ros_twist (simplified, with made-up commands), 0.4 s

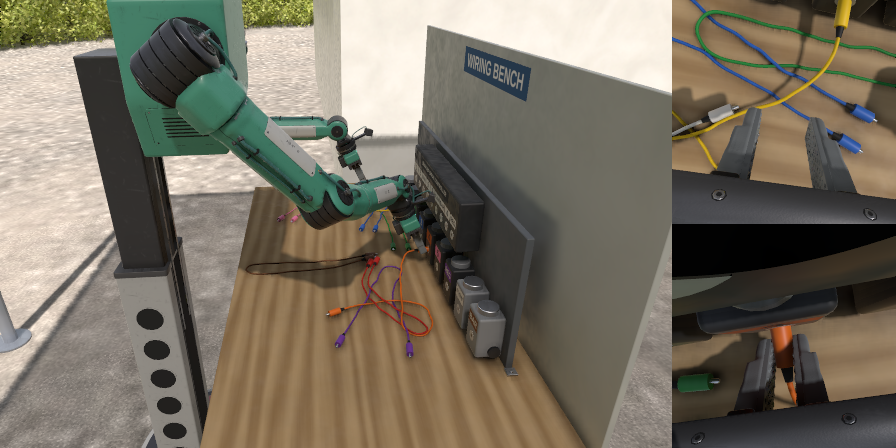R 610 146 58, 43 0 -90, 0 -100 0, 14. L 479 499 143, 42 0 -91, 1 -100 0, 36. Base. Camera 280 -1105 755, 6 90 -44, 100 -7 -2

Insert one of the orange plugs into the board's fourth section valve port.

right_twist: {linear: {x: -0.002, y: 0.000, z: 0.002}, angular: {x: 0.00, y: 0.01, z: 0.00}}
right_gripper: {position: 0.035}
left_twist: {linear: {x: -0.002, y: 0.000, z: 0.001}, angular: {x: 0.00, y: 0.00, z: 0.00}}
left_gripper: {position: 0.036}
cmd_vel: {linear: {x: 0.000, y: 0.000}, angular: {z: 0.000}}
